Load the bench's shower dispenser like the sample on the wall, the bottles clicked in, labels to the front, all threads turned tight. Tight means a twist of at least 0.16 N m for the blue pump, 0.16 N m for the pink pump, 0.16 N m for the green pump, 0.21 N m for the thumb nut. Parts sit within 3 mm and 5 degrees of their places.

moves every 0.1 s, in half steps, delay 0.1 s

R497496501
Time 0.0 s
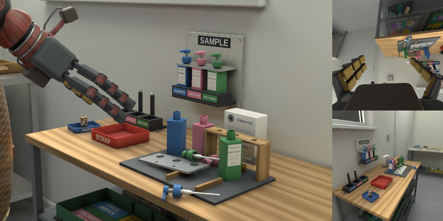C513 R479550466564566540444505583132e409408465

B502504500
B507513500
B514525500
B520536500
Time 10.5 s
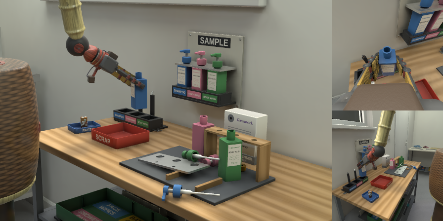C513 R469583714572556542550500413048e406449645

R454512591502472501500
R457518584502474501500
R469522561502480501500
R480518539502486501500
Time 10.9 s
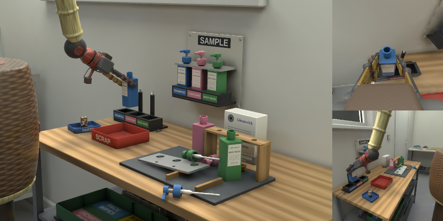C513 R461587731564556553564500423048e403454649

R491510516500492500500
hold
hold
hold
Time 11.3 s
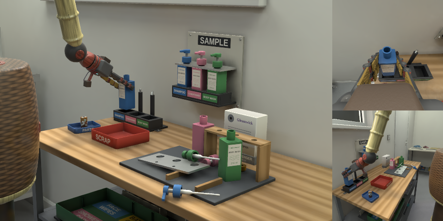C513 R458590737560556557569500428048e403458650

hold
hold
R497496497
R493500495
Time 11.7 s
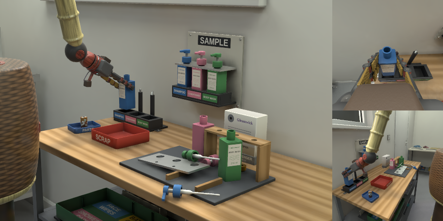C513 R458590737560556557569500427049e403458651

R492502494502502501500
R493502495
R496500498
R499500497
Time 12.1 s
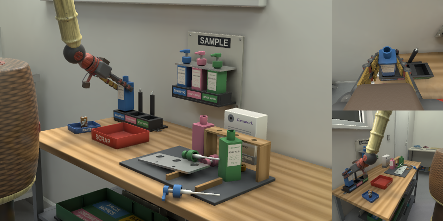C513 R457592737560556557568501427049e402459651

R499502497
R500504496
R500506496
R498506495
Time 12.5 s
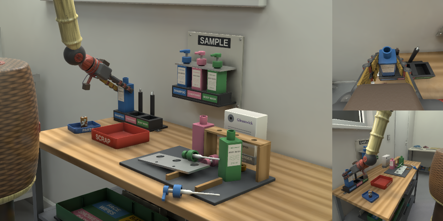C513 R457593737560556557568501427049e402461652

R499494497
hold
hold
hold
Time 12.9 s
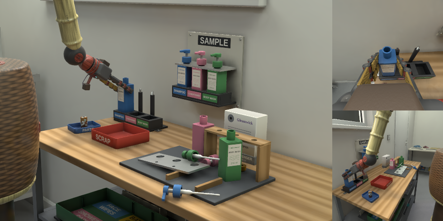C513 R457593737560556557568501427049e403461652

hold
hold
R498490495
R498488495
R499486497
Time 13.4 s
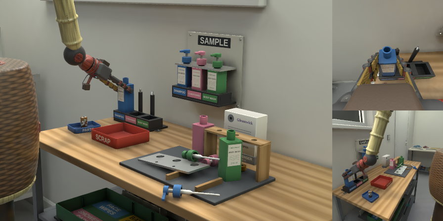C513 R457593737560556557568501427049e402460652

R499486497
hold
hold
hold
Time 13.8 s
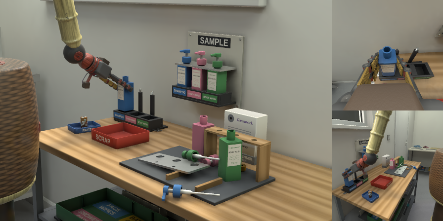C513 R457592737560556557568501427049e402459651

hold
hold
R499492497
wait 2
R498494495
hold
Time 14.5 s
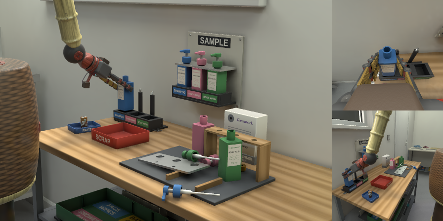C513 R457591737560556557568501427049e402459651

hold
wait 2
R499496497
R499498497
R500502496
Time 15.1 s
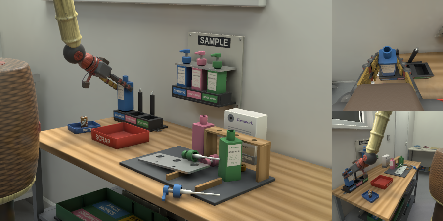C513 R457591737560556557568501427049e402459651

R500504496
R500506496
R499506497
R497504497
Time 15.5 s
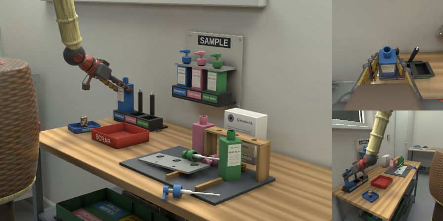C513 R457594737560556557568501427049e402461652

hold
R500496496
hold
hold
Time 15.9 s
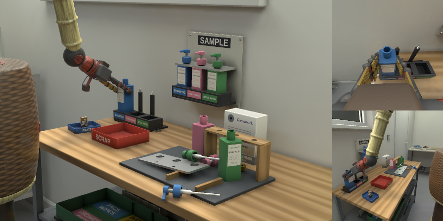C513 R457595737560556557568501427049e402462652

R498508495
R498522495
R499526497
R499522497
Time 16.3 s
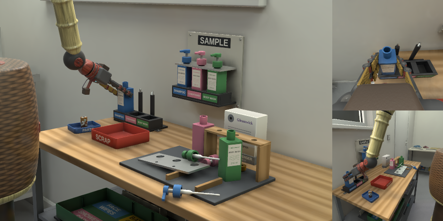C513 R457598737560556557568501427049e403464653

R499516497
R498512495
R498510495
R498518495
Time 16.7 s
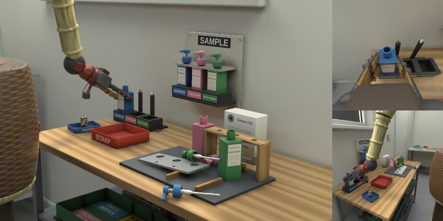C513 R457602737561555557568501427049e403469654

R500524496
R500530496
hold
R498530495
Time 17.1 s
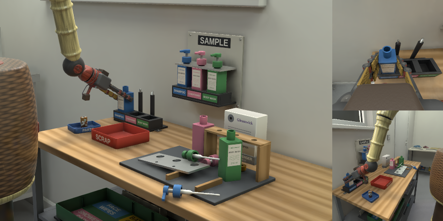C513 R457602737562554558568501427049e403471655

hold
hold
R498520495
R500510496
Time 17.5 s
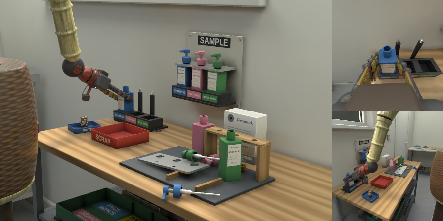C513 R457602737562553558568501427049e403472655

R500500496
R498492495
R498488495
R498484495
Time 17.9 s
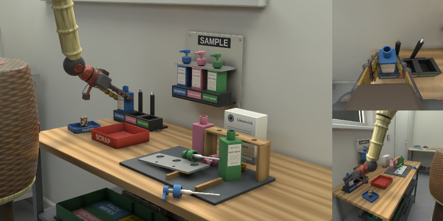C513 R457602737561555557568501427049e403470654

hold
hold
R497492492
hold
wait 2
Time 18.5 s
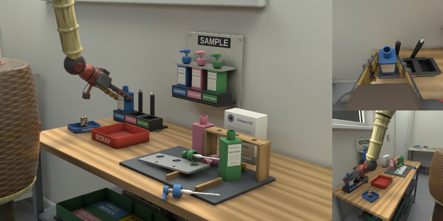C513 R457602737560556557568501427049e403468654

R498490495501500498510
R498488495500500500508
R498486495
hold
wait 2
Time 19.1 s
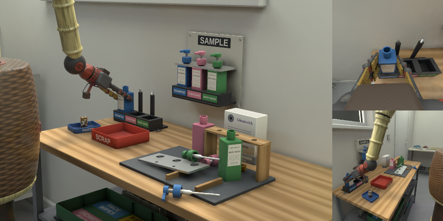C513 R457600737560556557568501427054e403467653

hold
hold
hold
hold
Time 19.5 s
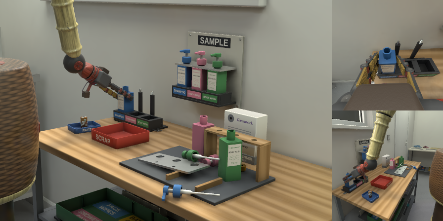C513 R456601737560556557568501427057e403467654

hold
hold
hold
R486482486
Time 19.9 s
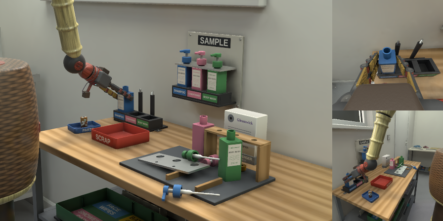C513 R456601737560556557568501427057e403467654

R473470471
R464460461
R467460454501504498503
R493466439500516500500
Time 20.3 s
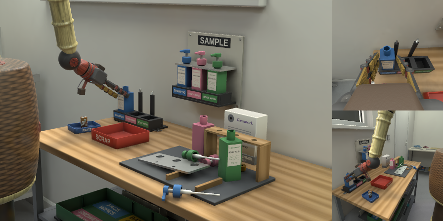C513 R452596732560556557568501427057e400461652

R519474421500528500504
R545482412500536500500
R558490407500540500506
R564492407500542500500
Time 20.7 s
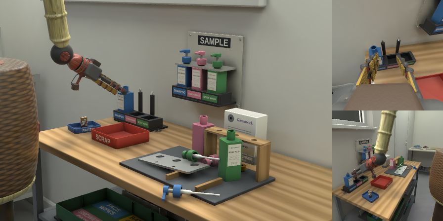C513 R454591717569556546554501416060e398454649

R565492406498544499500
R564490407498544499500
R563490405498544499505
R565492406501544498500
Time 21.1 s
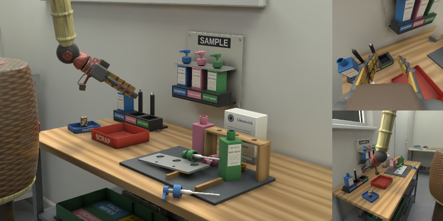C513 R470590695580557519522501403064e405452646

R565494406501544498504
R565494406498542499500
R564492407498542499500
R562492407500544500500
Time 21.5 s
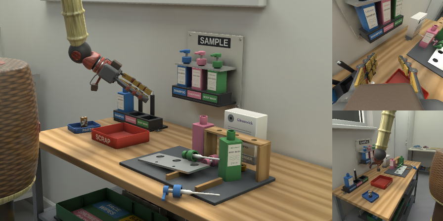C513 R485589675582556494491501400070e414452643

R560492406500544500503
R560490406500542500500
R560490408500542500500
R560492408500542500500
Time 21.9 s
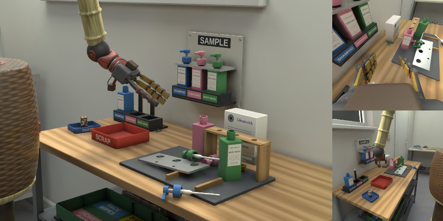C513 R496588658577557472465501407074e423453640

R560492408498542499500
R558494411500540500500
R556498417500536500500
R546504437501524498500
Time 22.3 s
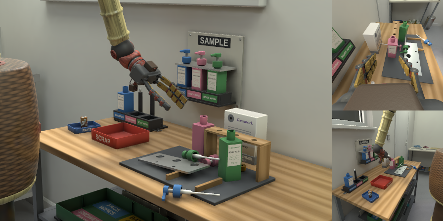C513 R510587639564557449438501422073e435455634

R531510457499510497500
R513506479498502499500
R500500494500500500500
R498496499
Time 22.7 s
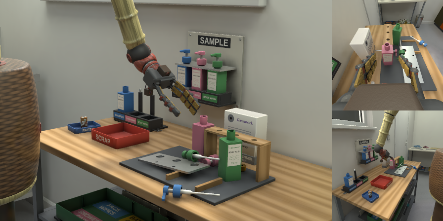C513 R518589629558557442429501430074e443458630

hold
hold
hold
R499498497
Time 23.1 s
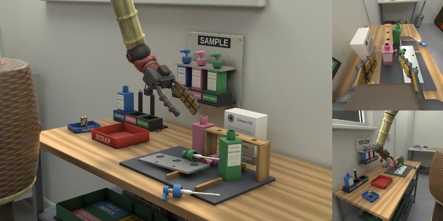C513 R517589629558557442429501430073e443458630

R499500497
hold
hold
hold
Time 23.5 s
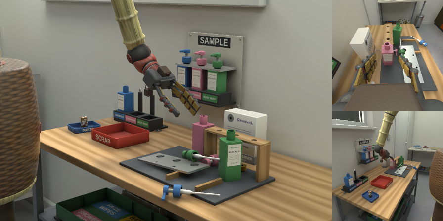C513 R518589629558557442429501430074e443459630

R511506485
R524518473
R533530462
R537532457501500498500
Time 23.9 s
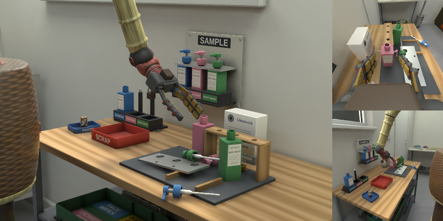C513 R522593625558557442429501430074e447462628

R535534458
R532528464501500498491
R522520472
R512510481500500500487
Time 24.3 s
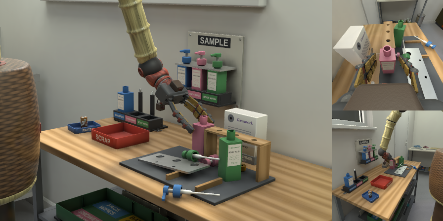C513 R529600618558556442429501430074e452468625

R505504489
R503502493
hold
hold
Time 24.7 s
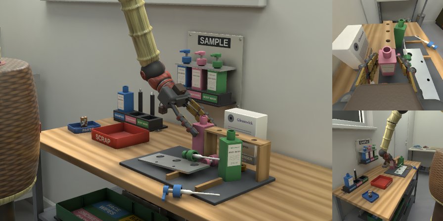C513 R531602616558556442429501430060e454470624

R499496497500500500482
hold
hold
hold
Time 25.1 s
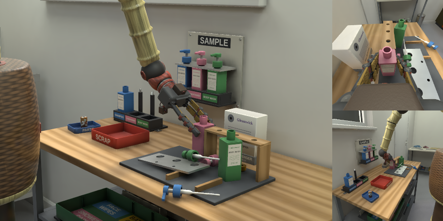C513 R531602616558556441429501430049e454470624

hold
hold
R499494497
R499476497
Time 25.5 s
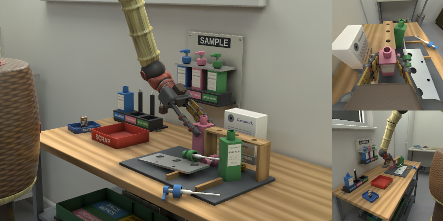C513 R531602616558556442429501430048e454470624

R499456497
R499448497
R497452497
R499470497
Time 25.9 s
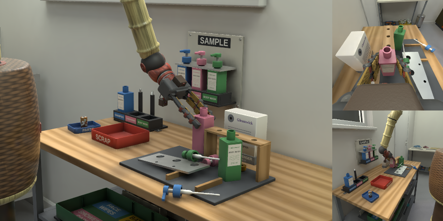C513 R530594616558557442429501430048e452464622

hold
hold
hold
R489486517501492498500
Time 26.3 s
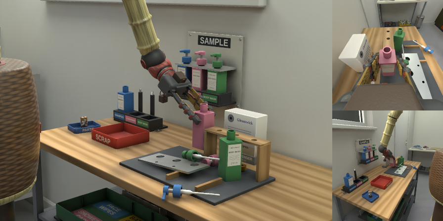C513 R531592616558557441429501430048e452461622

R476476538501482498500
R462470560500474500500
R456470575500468500500
R454472585500464500500
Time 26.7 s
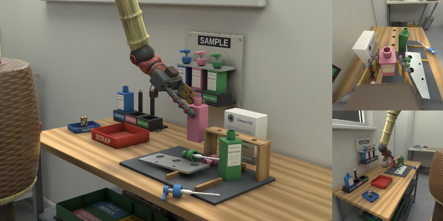C513 R525588626567556451440502420048e446457625

R452478586500464500500
R452482586500464500500
R452486586500462500500
R451488588500462500500
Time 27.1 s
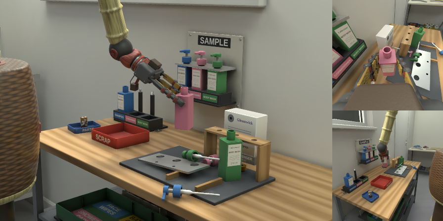C513 R514584646578556471465502407048e435450630

R448488589500462500500
R448490589500462500500
R450490590500462500500
R449492587500462500500
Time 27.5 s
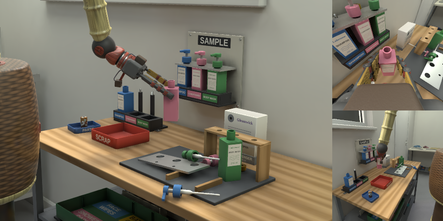C513 R503582666583556495493501400048e425448634

R448494589500460500500
R448494589500460500500
R448494589502462501500
R446498590502462501500
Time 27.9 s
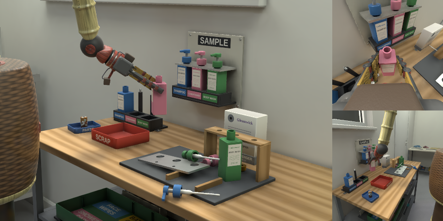C513 R491582686581556519522501402048e418447637

R446500588500462500500
R448502589500460500500
R448506589502460501500
R450512585502462501500
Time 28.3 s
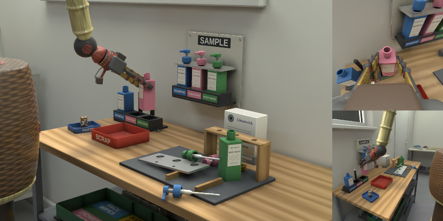C513 R479583706572556541549501413048e413448640

R455518577500466500500
R467520558500474500500
R479520535502484501500
R490510513502492501500
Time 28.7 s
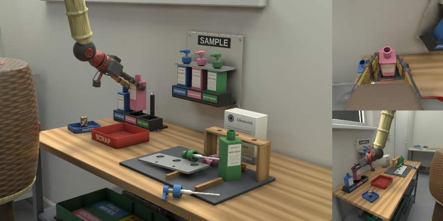C513 R470589722561556556567501426048e411454643

hold
hold
hold
R499496497
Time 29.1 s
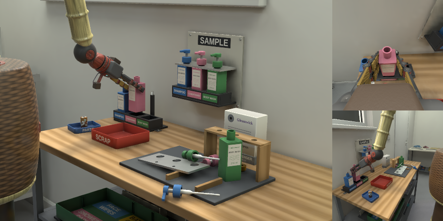C513 R469589723560556557568501427049e412455643

R501500498501498498500
R501504498
R502506496501500498500
R500502496
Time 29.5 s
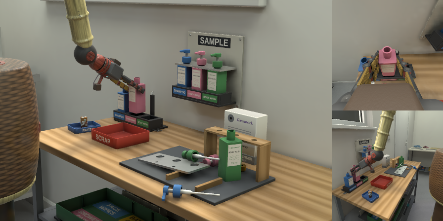C513 R470591723560555558569500427049e412456644

R499500497
R499500497
R500504496
R500506496
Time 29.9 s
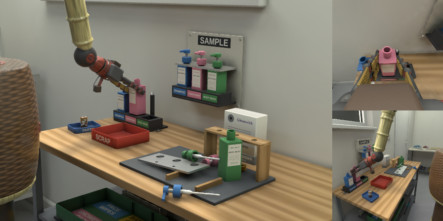C513 R470592723561555557569500427049e412458644

R499506497
R497506497
hold
hold
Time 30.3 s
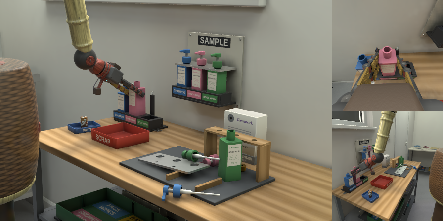C513 R470595723561555557569500427049e412460645

hold
hold
hold
hold
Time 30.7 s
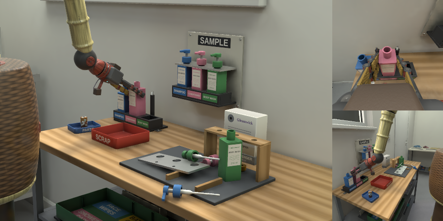C513 R470595723561555557569500427049e412460645

hold
R499494497
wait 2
R497506497
R497520497
R500526496
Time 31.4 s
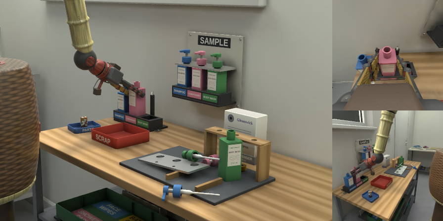C513 R469596723561555557569500427049e413462646

R499524497
R499518497
R498514495
R498510495
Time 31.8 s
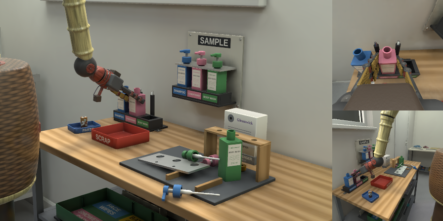C513 R470602723561555557569500427049e413466647

R498518495
R500524496
R498530495
R497530492499498502504
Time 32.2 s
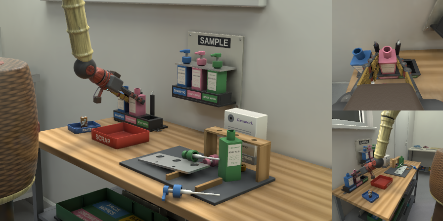C513 R470602723561554558568500427049e413468647

R497530492
hold
hold
R496528490495500507500
